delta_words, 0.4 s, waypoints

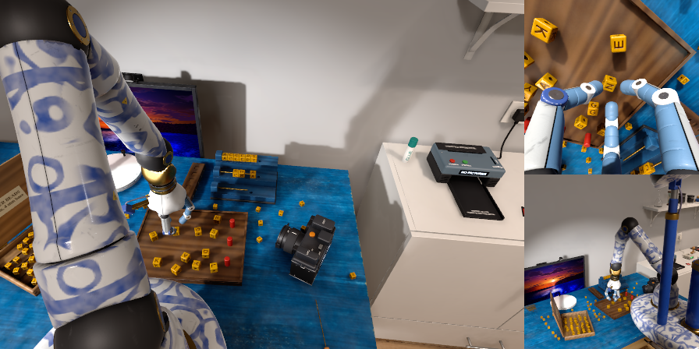R -209 673 535, -1 100 8, 1 -8 100, 26, tips 0 -21 146, 18 11 147, -18 10 147. Base. Camera 731, 2 68 73, 100 -3 0

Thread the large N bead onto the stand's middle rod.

R down 21 tipaway 0 open 1t500500500i500500500m500501500
